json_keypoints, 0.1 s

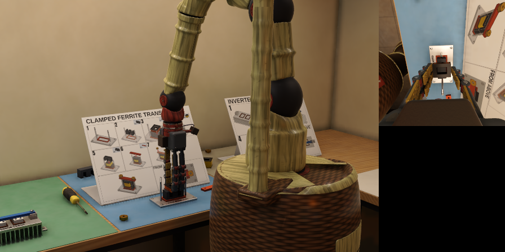R 430 -42 865, 0 0 -100, 94 -33 0, 51. Base. Camera -587 1155 1420, 60 -76 -23, -78 -62 0
{"arm": {"points": [429.3, -42.0, 984.7, 396.2, -30.1, 864.6, 463.5, -53.8, 864.8]}, "base": [0.0, 0.0, 0.000]}

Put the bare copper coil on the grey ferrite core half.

{"arm": {"points": [429.3, -41.4, 979.2, 398.4, -30.4, 859.1, 461.2, -52.5, 859.4]}}
